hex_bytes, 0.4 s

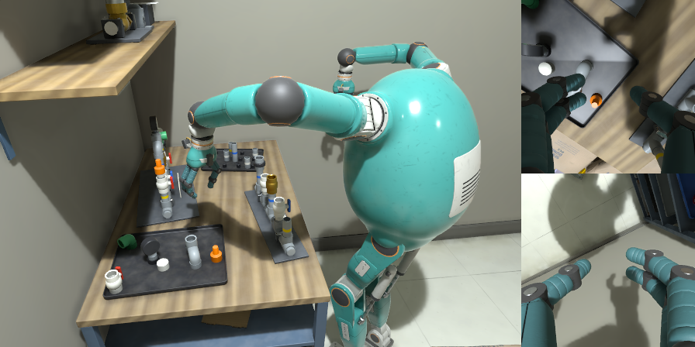R 336 540 1484, -1 100 0, -95 -1 30, 38, tips 0 -28 145, 12 27 147, -12 27 146. L -187 544 892, -13 99 10, 73 3 69, 48, tips 0 33 145, 12 -33 147, -12 -32 146. Base. Camera 745, -1 49 87, 100 3 0

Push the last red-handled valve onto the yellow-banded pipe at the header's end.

800800800800800800B4380080080080080080080080080083831484E9178B01DB9F0800800800800800800800800800800800800
